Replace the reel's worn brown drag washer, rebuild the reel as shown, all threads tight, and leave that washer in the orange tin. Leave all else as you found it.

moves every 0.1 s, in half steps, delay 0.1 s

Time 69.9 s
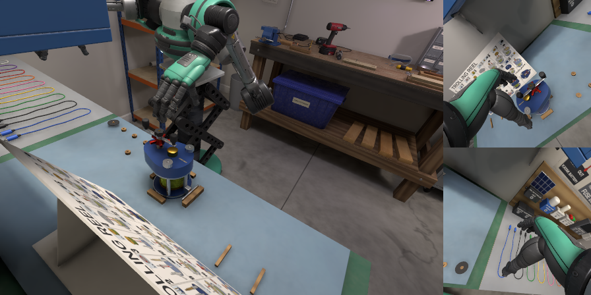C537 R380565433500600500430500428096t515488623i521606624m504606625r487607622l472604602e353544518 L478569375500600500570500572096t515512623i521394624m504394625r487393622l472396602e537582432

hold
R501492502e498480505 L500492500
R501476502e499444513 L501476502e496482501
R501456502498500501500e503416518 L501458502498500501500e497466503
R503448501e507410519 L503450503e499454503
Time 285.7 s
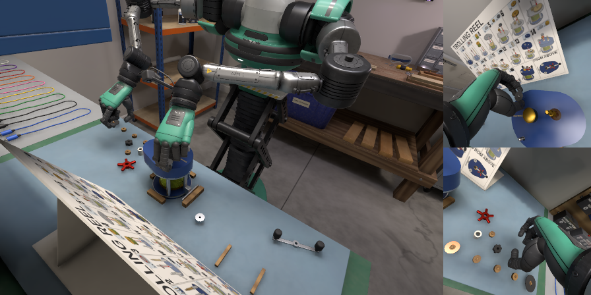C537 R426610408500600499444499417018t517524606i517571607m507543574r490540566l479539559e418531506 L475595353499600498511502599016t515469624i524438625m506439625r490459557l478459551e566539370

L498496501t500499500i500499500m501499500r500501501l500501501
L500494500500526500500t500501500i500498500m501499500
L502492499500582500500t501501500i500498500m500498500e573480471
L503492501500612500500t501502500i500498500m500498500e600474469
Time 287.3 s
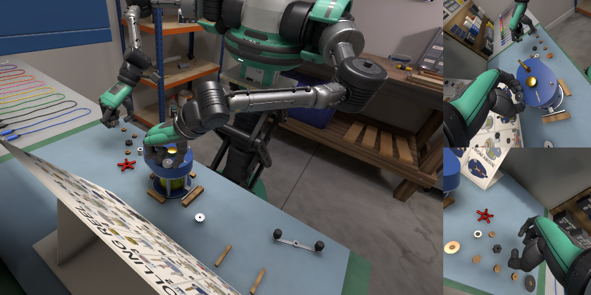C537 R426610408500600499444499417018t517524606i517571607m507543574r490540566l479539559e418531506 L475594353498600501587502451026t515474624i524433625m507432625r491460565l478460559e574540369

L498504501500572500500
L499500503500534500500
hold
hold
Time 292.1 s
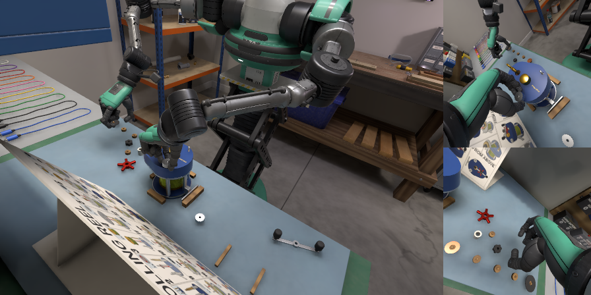C537 R426610408500600499444499417018t517524606i517571607m507543574r490540566l479539559e418531506 L475595353499600502566502425019t515470624i523436625m506436625r490460565l479461559e558541373

L503498503500408500500t502489497i499507499m500505499r500500497l501500497
L501498504499410503500r500500497
L499498503499412503500r500500497l500500498e562472488
L499498503501416502500i499506498r500500497l500500498
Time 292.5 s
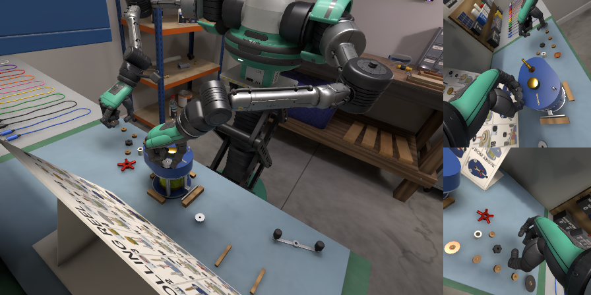C537 R426610408500600499444499417018t517524606i517571607m507543574r490540566l479539559e418531506 L475595353498600500598502480016t514469624i523437625m506438625r490460561l479461555e577540369

L501498502500420500500e525482497
L501500502499422498500r500499498l500499498
L499498503498416501500
L499498503498408501500
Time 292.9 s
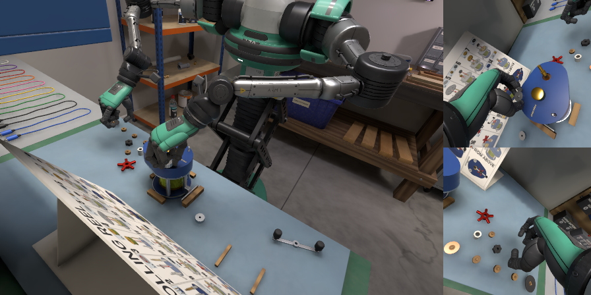C537 R425610408500600499444499417018t517524606i517571607m507543574r490540566l479539559e418531506 L475595353498600500592502539016t514469624i523437625m506438625r491460558l479460553e583536368

L499498503497400499500t504490497m499504498r499499498l500499499
L496498501497390499500e426510510
L496498500497382499500
L497496499497380497500r500498499l500499499e389512529
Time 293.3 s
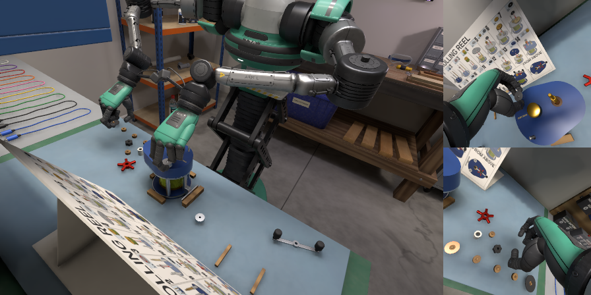C537 R426610408500600499444499417018t517524606i517571607m507543574r490540566l479539559e418531506 L475595353498600499550502587016t514469624i523437625m506438624r490459557l478459552e573538369

L498496501499398496500t502493498i500503499m500502499r500499500
L498496501497442497500t500499500i500501500m500501500r500501500l500500501
L500496500499498498500t500501500i500499500m500499500l500501501
L502492499500560500500t501501500i500498500m500498500
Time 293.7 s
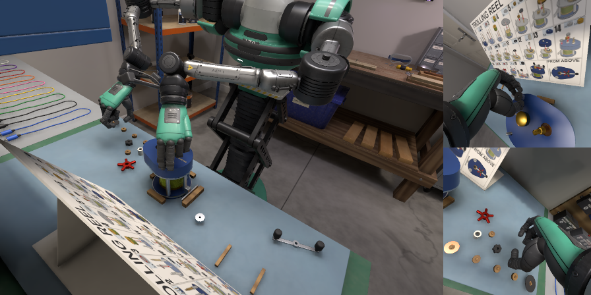C537 R425610408500600499444500417018t517524606i517571607m507543574r490540566l479539559e418531506 L474595353500600498484502599018t513470624i524437625m505438625r490458556l478458551e556541374

L502490499500602500500t501502500i500497500m500498500e591478468
L503494501500618500500m500498500e601476473
L503496501500618500500
L502498499500608500500r500500501
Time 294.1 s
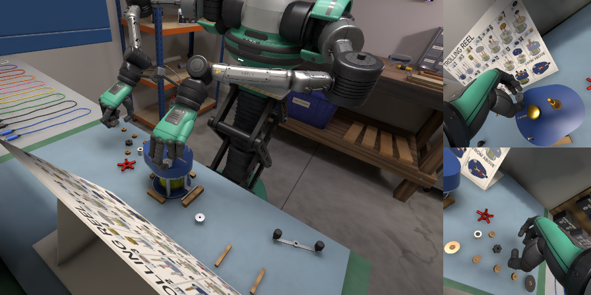C537 R426610408500600499444499417018t517524606i517571607m507543574r490540566l479539559e418531506 L475594353499600498554502584023t514472624i524434625m505435625r490459556l478459552e571537369

L501500497501598502500t500501500m500499500r500500503l501501502e549478494
L501500497503590501500
L500498496501582502500l501501502
L501498497501578502500i500499500m501499500r500500503l501501502
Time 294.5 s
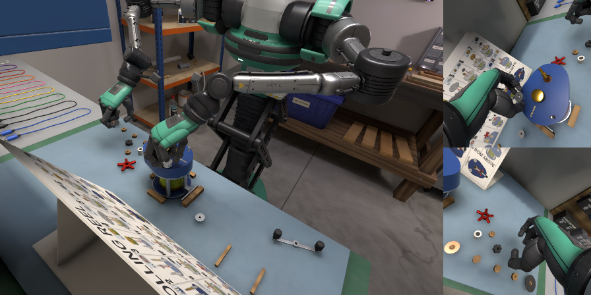C537 R426610408500600499444499417018t517524606i517571607m507543574r490540566l479539559e418531506 L475594353499600500596501529024t514473624i524433625m505434625r490459559l478460554e582534367

L501500497501578502500t501501500r500500504l501502503
L499500498503582501500
L499502498503584501500r500500503l500500502
L499504498501588502500
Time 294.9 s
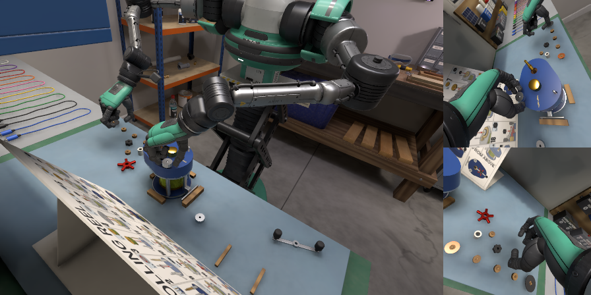C537 R426610408500600499444499417018t517524606i517571607m507543574r490540566l479539559e418531506 L475594353498600501598502479026t515473624i524433625m506433625r490459563l479462557e579538368

L499506498500592500500r500500502l500500501
L498504501500584500500m500499500r500500502l500500502
L499502503500550500500
hold
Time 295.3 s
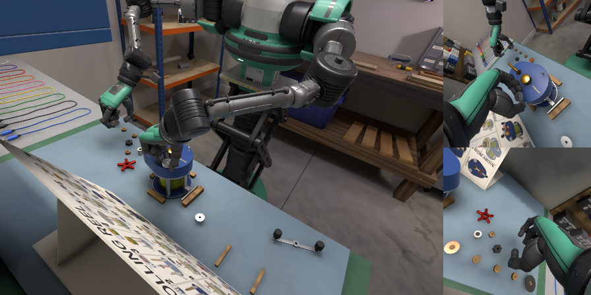C537 R425610408500600499444499417018t517524606i517571607m507543574r490540566l479539559e418531506 L475595353498600503562503422026t515474624i524432625m506433625r490459566l478462559e560541373

hold
hold
hold
Li500501500
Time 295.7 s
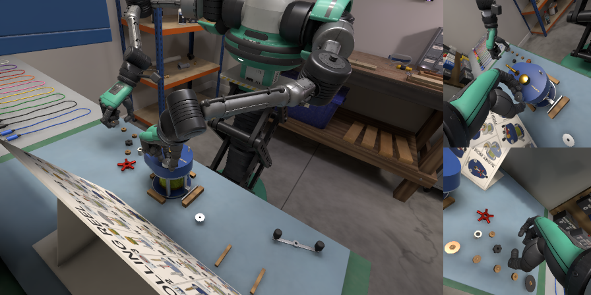C537 R426610408500600499444499417018t517524606i517571607m507543574r490540566l479539559e418531506 L475595353498600502560503420026t515474624i524432625m506432625r490459566l478461559e557540374

L499498498t500496500i500505500m500504500
hold
L502498499500494500500i500505500m500504500
L502500499500460500500t500497501i500501500m500504501
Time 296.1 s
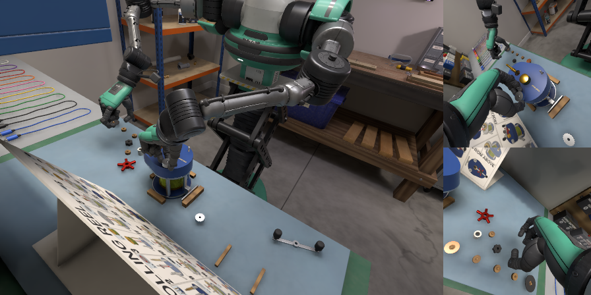C537 R425610408500600499444499417018t517524606i517571607m507543574r490540566l479539559e418531506 L475595353499600502561503421020t515471624i524436626m506435625r490459566l478461559e557540374

L500500500500422500500t500499500i500502500m500501500e601504473
L503500501498406501500t501495499i499504499m500502499r500500498l501499498
L503500503501408502500t501491497i499507498m500503498r500500497
L501498504501412502500t502489497m500504498r500500497l501499497
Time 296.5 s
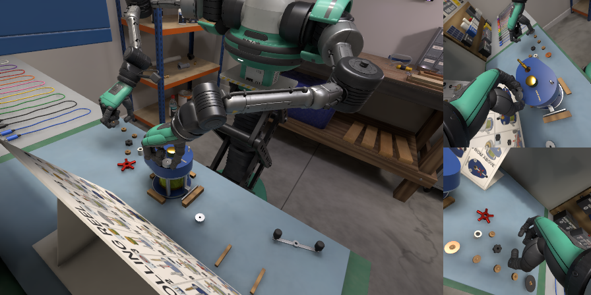C537 R426610408500600499444499417018t517524606i517571607m507543574r490540566l479539559e418531506 L475595353499600501593502463018t514469624i524437626m506437625r490459565l479461558e573541369

L499498503500416500500i499507498r500500497
L499498503498420501500t503489497i498509498m499506498r500500497l500500498
L500498504498422501500r500500497l500500498
L499498503498416501500r500500497l500500498
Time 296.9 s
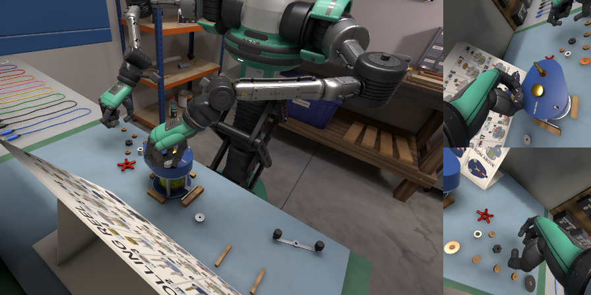C537 R425610408500600499444499417018t517524606i517571607m507543574r490540566l479539559e418531506 L475595353498600500597502523016t514469624i524438626m506438625r490459561l479460555e582536368

L499498503498408501500
L499498503498402501500r500499497l500499498
L498498501498392501500
L496498500497382499500e404514519
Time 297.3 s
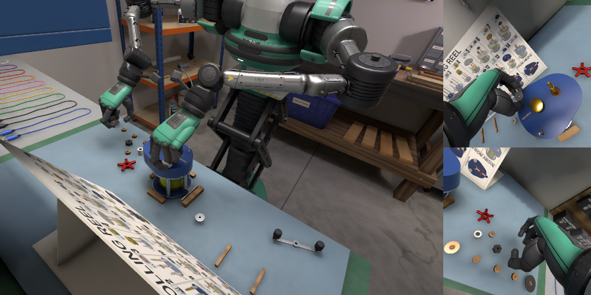C537 R426610408500600499444499417018t517524606i517571607m507543574r490540566l479539559e418531506 L475595353498600499568502573016t514469624i523438626m506438625r490459559l479460553e578537368

L496496500497378499500t504488496i499508497r499499498l500499499
L497496499497392497500t503491498i500505498m500502499r500499499
L498496501497438497500t501497500i500501500m500501500r500500501l500500501
L498496501499494498500t500499500i500498500m500499500l500501501e488494503
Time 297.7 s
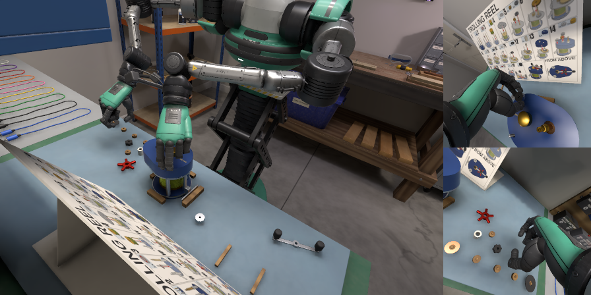C537 R425610408500600499444499417018t517524606i517571607m507543574r490540566l479539559e418531506 L475595353500600498486502599017t514470624i524439626m506439625r490458556l478459552e558541373

L500492500500556500500t501501500i499498500m500498500e549484478
L502492499500600500500t501501500i500497500m500498500e588480467
L503494501500616500500t501502499i500497500m500497499e603480472
L503496501502616499500t500503499i500497500m500497499
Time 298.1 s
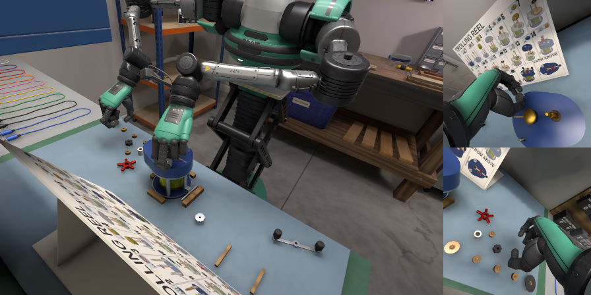C537 R425610408500600499444499417018t517524606i517571607m507543574r490540566l479539559e418531506 L474594353499600497522503598021t514472625i523436626m506436625r490458558l478459553e565538370

L503496501503608501500m500498500
L502500499501600502500t500501500i500497500m500498501r500501503l501501502e553480492
L501500497501590502500t501500501i500498500r500503503l501502503
L500498496501582504500i500499500r500503504l501501505
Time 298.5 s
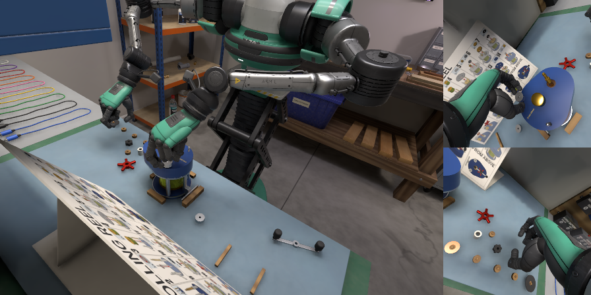C537 R426610408500600499444499417018t517524606i517571607m507543574r490540566l479539559e418531506 L475594353499600498589502545027t514474624i523432626m506433625r490459559l478460554e581535368

L499498498503580503500r500501503
L501500497503580501500i500501500m501500500r500500502l500500503
L499502498501580502500r500500502
L500502500501582502500r500500502l500500502
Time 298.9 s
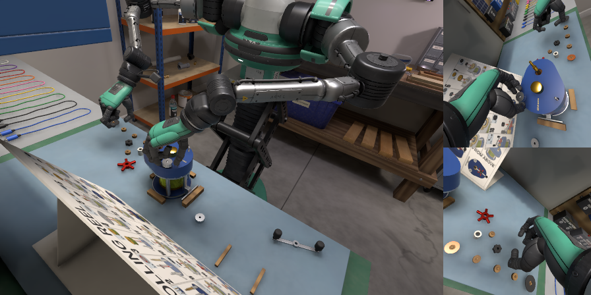C537 R426610408500600499444499417018t517524606i517571607m507543574r490540566l479539559e418531506 L475594353498600500599502488027t515474625i523432626m506433625r490461563l479461558e581536368

L500504500502588499500
L500506500502592499500r500499501
L498504501500586500500t500496500i500505500m500503500r500499501
L498502501500554500500t500494500i500507500m500505500
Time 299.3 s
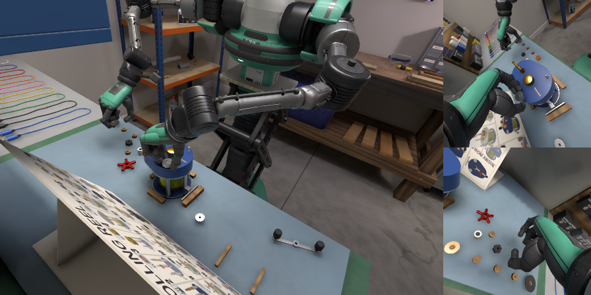C537 R426610408500600499444499417018t517524606i517571607m507543574r490540566l479539559e418531506 L475595353498600502577503437027t515474625i523432626m507433625r490461565l479461560e566541371

Lt500494500m500505500
Lt500497499i500503499m500501500
L504500499500490500500t501493498i499504498m500501499r500499499l500500498
L502500499500454500500t501489497i499506498m499503498r500500497l501500497
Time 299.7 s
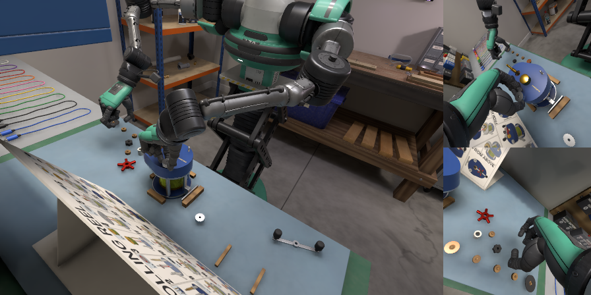C537 R425610408500600499444499417018t517524606i517571607m507543574r490540566l479539559e418531506 L475595353498600502560503420018t515470625i524437626m507437625r490460566l479461560e557541373

L500500500497420499500t501489497i499507498m499505498e601500473
L503498501498408501500t502489497r500500497l501499497
L503498503501410502500t502488497i499509498m500504499r500500497
L501498502501412502500r500500497l500500498
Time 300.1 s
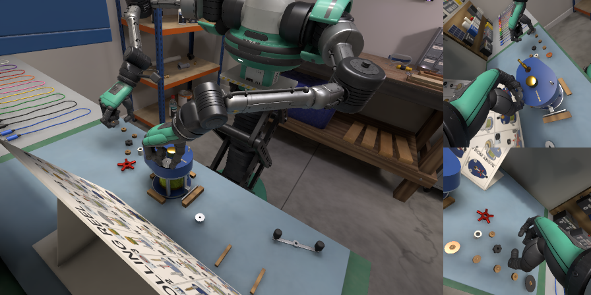C537 R426610408500600499444499417018t517524606i517571607m507543574r490540566l479539559e418531506 L475595353498600501594502465016t514468624i524437626m506438625r490460562l479460556e573541369

L499498503500416500500i498509497r500500497l500500498
L499498503500420500500
L499498503500422500500t504488496r500499497l500499498
L499498503498416501500
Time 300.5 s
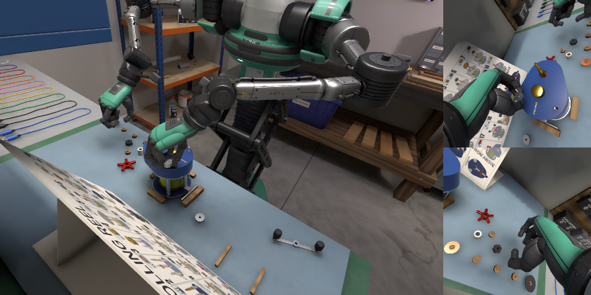C537 R425610408500600499444499417018t517524606i517571607m507543574r490540566l479539559e418531506 L475595353498600500597502525016t513469624i524438626m506438625r491460559l479460554e583536368

L498498501497408499500
L498498501499400498500t505488496r499499499l500499499
L498496501499390498500
L497496499497382499500e402512519
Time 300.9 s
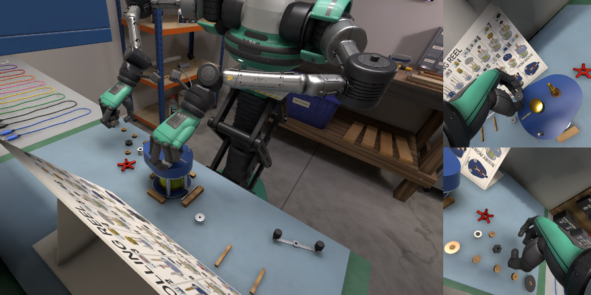C537 R426610408500600499444499417018t517524606i517571607m507543574r490540566l479539559e418531506 L475595353498600499559502581016t514468624i524437626m506438625r490459557l478459552e578537368

L496496500497378497500t504488497r500499499l500499499
L497496499497396497500t503492498i499505499m500502499l500500499
L498496501497442497500t501498500i500501500m500499500r500500501l500501500
L500496500499500498500t500500499i500498500r500501501l500501501
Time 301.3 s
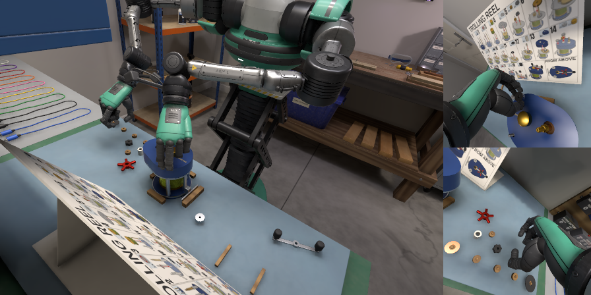C537 R425610408500600499444499417018t517524606i517571607m507543574r490540566l479539559e418531506 L475595353499600497485502599016t514470624i524438626m506439625r490458556l478458551e558541373

L500492500501562497500t501501500i500498500m500498500e551482478
L502490499501602497500t501501500i500497500m500498500e590476467
L503494501500618500500t500502500i500497500m500498500e603480472
L504498500502616499500i500497500m500498500
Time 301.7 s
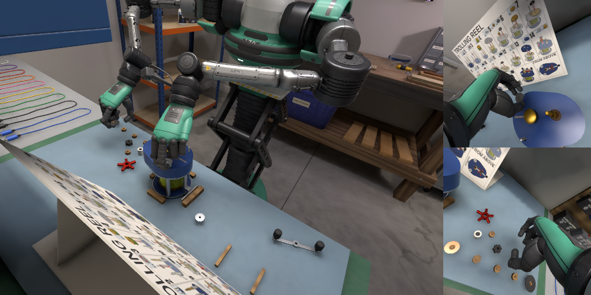C537 R425610408500600499444499417018t517524606i517571607m507543574r490540566l479539559e418531506 L474594353500600498524503597021t514472624i524436626m506436625r490459557l478459552e566538370

L504496499503606501500t500502500m500498500e574484490
L502500499503598501500t500501500m500498500r500500502l501500502e549480494
L501500497501590502500t501501500r500501506l501502503
L500498496501582502500l501501505
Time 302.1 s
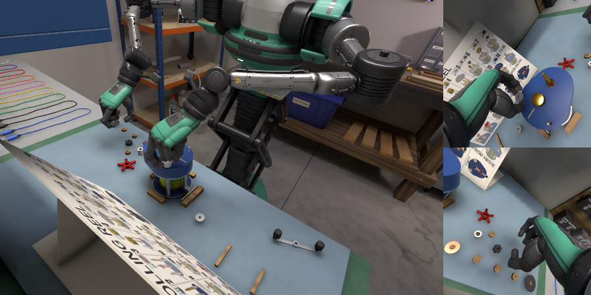C537 R426610408500600499444499417018t517524606i517571607m507543574r490540566l479539559e418531506 L475594353499600499590502544026t514474624i524433626m506433625r490459558l478459553e581535367

L500498496501578502500r500500503
L501500497503578501500r500500502l500500503
L499502498503582501500r500500502
L497502499503584501500r500500502l500500502
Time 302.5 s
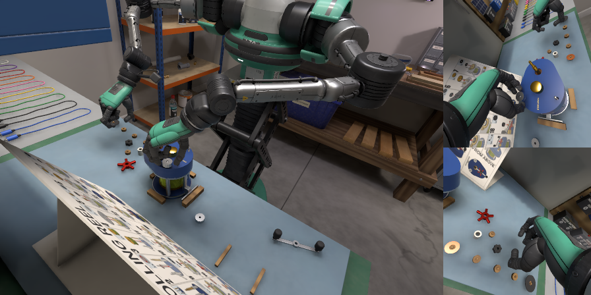C537 R426610408500600499444499417018t517524606i517571607m507543574r490540566l479539559e418531506 L475593353498600500599502487026t515474624i524433626m506433625r490460564l479460558e581536368

L500504500501588502500r500500502
L500506500500592500500
L500506500500584500500
L499502503500550500500
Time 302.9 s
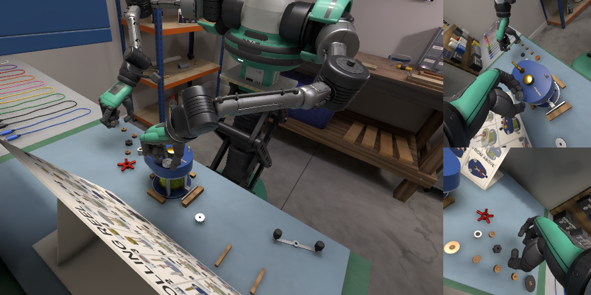C537 R426610408500600499444499417018t517524606i517571607m507543574r490540566l479539559e418531506 L475595353498600502571503429026t515474624i524433626m506433625r490460566l478460559e566541371

hold
hold
hold
hold
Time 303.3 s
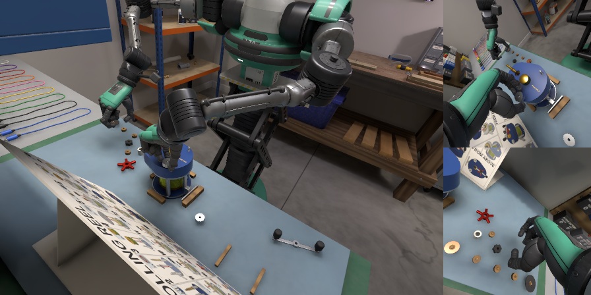C537 R426610408500600499444499417018t517524606i517571607m507543574r490540566l479539559e418531506 L475595353498600502560503420026t515474624i524433626m506433625r490460566l478460559e557541373

Li500502499
L497500499502500499500t500496500i500506499m500504500
Li500505500
L502500499500492500500t500496500m500504500
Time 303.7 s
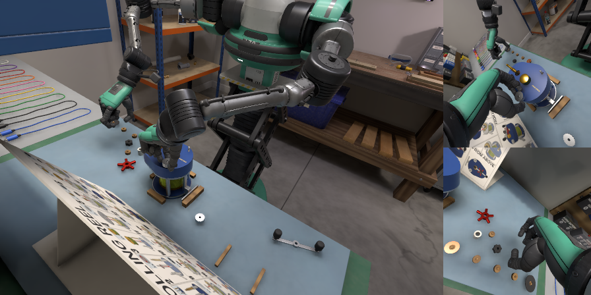C537 R425610408500600499444499417018t517524606i517571607m507543574r490540566l479539559e418531506 L474595353498600503560503420022t515472624i524436625m506435625r490460566l478460559e557541374

L502500499499458498500t500499500i500499500m500503500
L502500499499422498500t501497499i499502499m500501499e599502474
L503500501500408500500t501494498i499504499m500502499r500500497l500500498
L503498503499408503500t501493498i499505499l501500497
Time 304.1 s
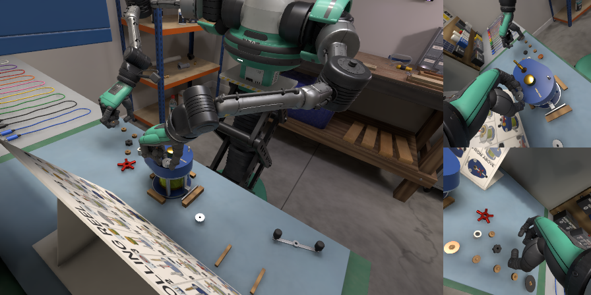C537 R425610408500600499444499417018t517524606i517571607m507543574r490540566l479539559e418531506 L475595352499600502586502449018t515470624i524436625m506438625r490460566l478460559e567541370

L501498504499412503500t501492498i499506499m500503499r500500497
L500498504501416502500t502491498i499506498m500504498r500500497l501499498
L499498503501420502500m500505498r500500497l500500498
L499498503498422501500t503489497i499507498m500505498r500500497l500500498
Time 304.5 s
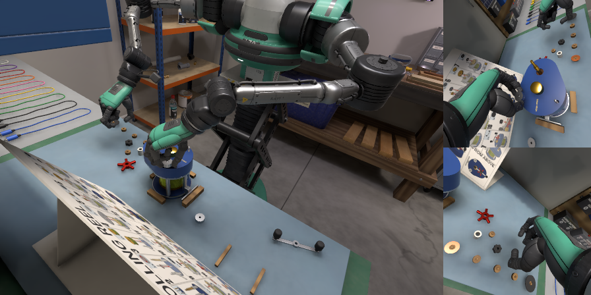C537 R426610408500600499444499417018t517524606i517571607m507543574r490540566l479539559e418531506 L475595353498600501600502502016t513469623i524437625m506438624r490460562l479460556e582538368

L499498503498416501500r500500497l500500498
L499496503498408501500l500499498
L497496503498402501500r500499498l500499498
L496496501497392499500e424508509
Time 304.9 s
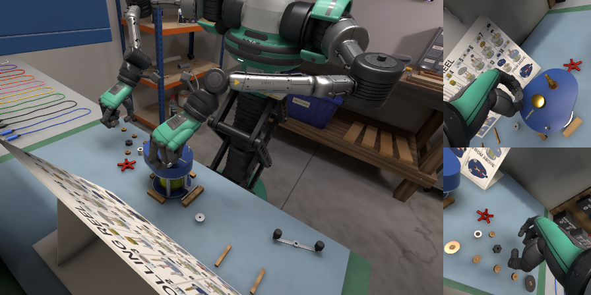C537 R426610408500600499444499417018t517524606i517571607m507543574r490540566l479539559e418531506 L475595353497600499574502567016t514469623i524437625m506438624r490460558l479459553e581537368

L496496500497382499500
L496496500497378499500t504489497r499499499l500499498
L496496500497394499500t503493498i499504499m500503499r500499499l500499499e397514534
L496496500497438499500t501498500i500501500m500501500r501500500l500500501
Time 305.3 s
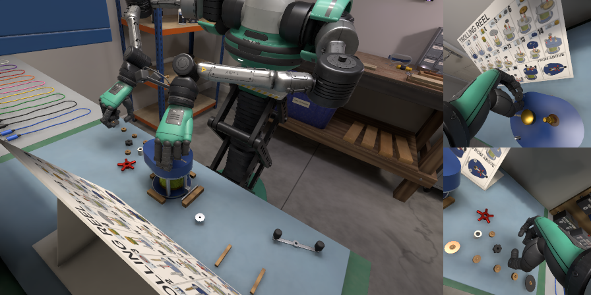C537 R426610408500600499444499417018t517524606i517571607m507543574r490540566l479539559e418531506 L475595353499600498500502600016t513469624i524438625m506439624r490459557l478458551e563540371

L498494501499492498500t501500500i500499500m500499500r500501501l500501501
L502494499499554498500t500501500i500498500m500498500
L502492499500600500500t501501500i500497500m500498500e591482468
L503494501500618500500t500501500i500497500m500498500e602478470
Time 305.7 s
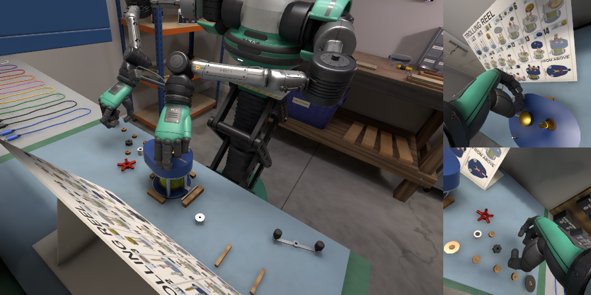C537 R425610408500600499444499417018t517524606i517571607m507543574r490540566l479539559e418531506 L474594353499600497500503600020t513471624i524437625m506437625r490459558l478459552e560540372

L503494501500618500500
L502498499501608502500
L501498497501598502500t501501500i500498500m500498500r500500502l501501502e552478495
L502500499503590501500r500500504l501502503
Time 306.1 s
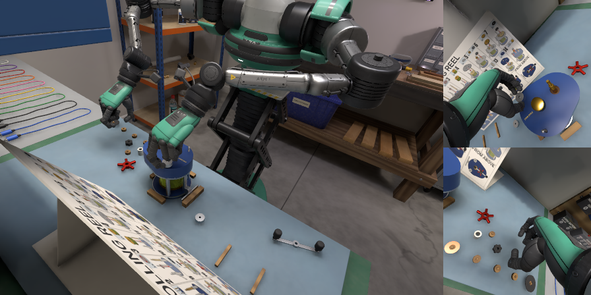C537 R426610408500600499444499417018t517524606i517571607m507543574r490540566l479539559e418531506 L475594353498600499580502560023t513472624i524434625m506435625r490459558l478459552e579537368

L501496497501584502500i500499500r500501503l501502503
L499498498501580502500t501501500m500499500r500502503l501501503
L500500496501578502500r500500502l500500502
L499502498503580501500r500500502l500500502
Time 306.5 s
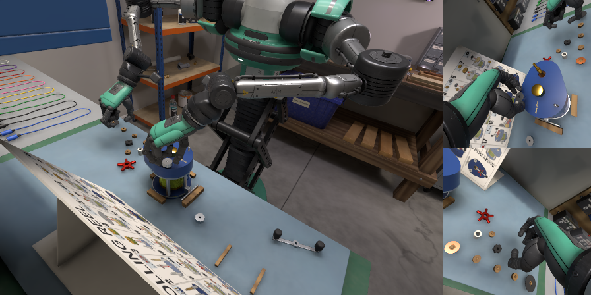C537 R426610408500600499444499417018t517524606i517571607m507543574r490540566l479539559e418531506 L475593353498600499599502510025t514473624i524432625m506433625r490461562l479461556e582535368

L497502499503584501500r500500502l500500502e447542512
L497502499503588501500r500500502
L500506500500592500500l500500502
L500504500500586500500t500498501i500503500m500502501r500499502
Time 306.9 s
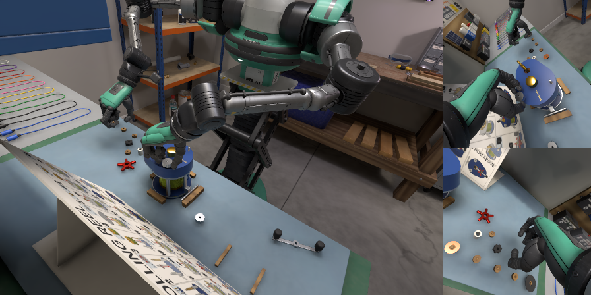C537 R426610408500600499444499417018t517524606i517571607m507543574r490540566l479539559e418531506 L475594353498600502583503444026t515474624i524432625m506433625r490461565l479461559e571542370

L500502500500554500500t500496501i500505500m500504501
Lt500496500i500505500m500504500
Li500501500m500501500
L502500499499490498500t500493498i500503499m500503499r500500499l500499499
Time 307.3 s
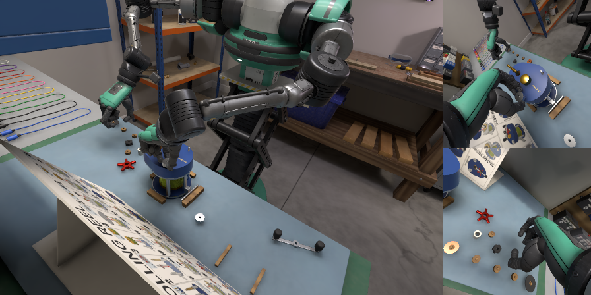C537 R425610408500600499444499417018t517524606i517571607m507543574r490540566l479539559e418531506 L474595353498600503560503420020t515471625i524436626m506437625r490460566l479461560e557541374

L502500499499454498500t501489497i499505498m500504498r500500497l501500497
L501500502499420498500t501493499i499504499m500503499l501499497
L503498501498408501500t502493498i499504499m500502499r500500497
L501498502499410503500t502492498i499505499m500503499r500500497l501500498e587488485
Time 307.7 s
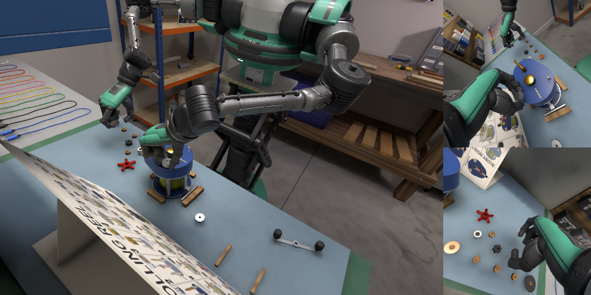C537 R425610408500600499444499417018t517524606i517571607m507543574r490540566l479539559e418531506 L475595353499600502587502450017t514469624i524437625m506438625r490460563l479461557e568543371

L501498502499412503500t503491497i499506498r500500497l500500498
L499498503501414502500t503490497i499507498m500504498r500500497l500500498
L499498503501416502500t503489497r500500497l500500498e525490497
L499498503500416500500l500499498
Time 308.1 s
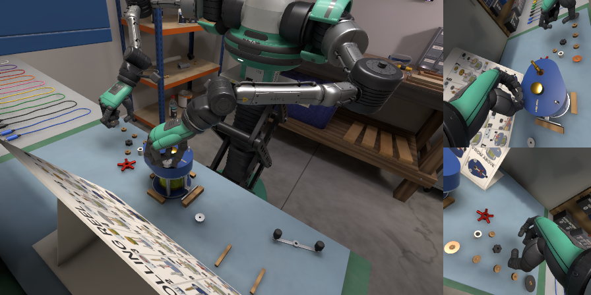C537 R426610408500600499444499417018t517524606i517571607m507543574r490540566l479539559e418531506 L475595353498600500600502504016t514469624i524437625m506438625r490460560l479460555e582540368

L499498503499412498500r500499498l500499498
L497496503497406499500t504489497l500499498
L496496501497398499500
L496496500497388499500r499499499l500499499
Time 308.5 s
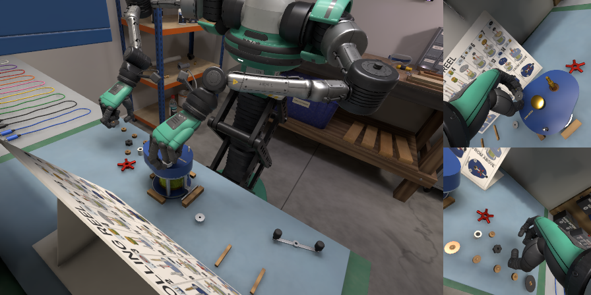C537 R426610408500600499444499417018t517524606i517571607m507543574r490540566l479539559e418531506 L475595353498600499571502571016t514468624i524437625m506438624r491459558l479459552e580540368

L496496500497380499500e399512521
L496496500497378499500
L496496500497406497500t502494498i499503499m500502499
L497496499499452496500t500499500i500499500m500499500r501500500
